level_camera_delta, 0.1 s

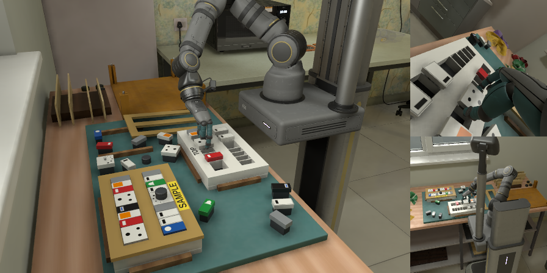R -5 452 841, 1 100 -2, 34 -2 -94, 23, tips 13 14 105, 13 63 105, 5 38 53. Base. Camera 1321, 0 46 89, 100 0 0

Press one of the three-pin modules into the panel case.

R499500500500500500497t500499500i500500500m500500500 B500500500
